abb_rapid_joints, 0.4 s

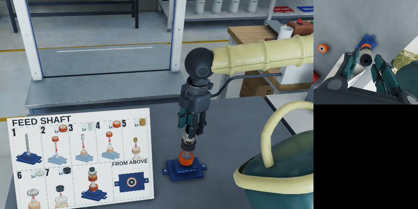R joints 160 51 40 127 -53 -80 150, 521 -247 211, 1 0 -100, -99 11 -1, 43. Torso joints 493. Base. Camera 42 306 850, 60 -51 -61, -62 -78 4
MoveAbsJ [160.2,51.3,40.5,126.5,-52.5,-79.7,149.7], vmax, fine, tool0;
g_MoveTo 43.1;
Set_torso [492.5];
Set_base [0.0,0.0,0.0];

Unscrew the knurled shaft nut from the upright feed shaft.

MoveAbsJ [160.0,51.5,40.7,126.6,-52.7,-79.8,151.1], vmax, fine, tool0;
Set_torso [493.8];
Set_base [0.1,0.0,0.0];
